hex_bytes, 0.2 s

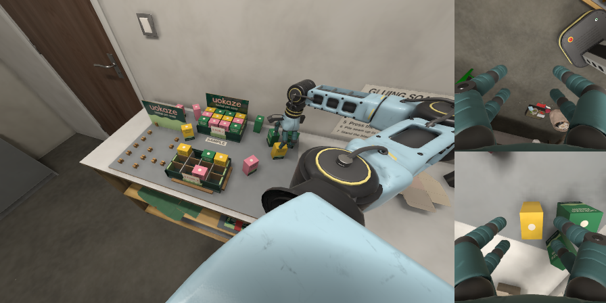R 243 479 469, -1 100 -1, -7 1 100, 60, tips 19 -38 131, 19 38 131, -19 38 131, -19 -38 131. L -524 375 -113, 1 100 0, 100 -1 10, 58, tips 18 37 131, 19 -37 131, -19 -37 131, -19 37 131. Base. Head -46 50. Camera 615, 0 77 64, 100 0 0

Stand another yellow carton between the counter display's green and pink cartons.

7EB80980180080080075280080080080080080080080080080080080080080080080080080079B800800800800800800800800800800800800800800800800800
